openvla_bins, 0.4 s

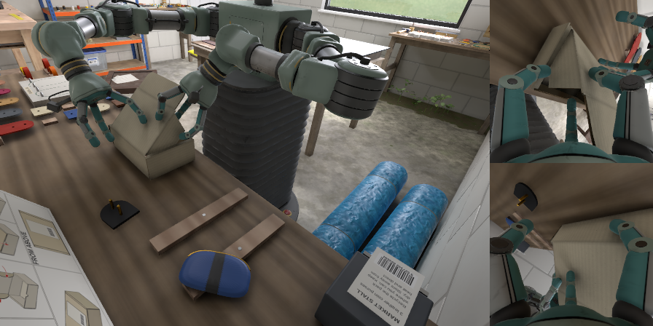R -327 -78 651, 44 86 26, 25 -39 89, 126, tips 0 -70 147, 61 35 147, -64 35 146. L -185 -106 663, -67 65 35, -64 -28 -71, 69, tips 0 38 146, 38 -22 147, -39 -22 146. Base. Camera 1242, 6 -80 -59

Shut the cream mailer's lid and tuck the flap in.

129 128 129 127 126 129 225 128 128 128 128 128 128 130 128 129 162 73 127 152 143 101 135 128 135 129 130 128 128 128 127 128 128 128 128
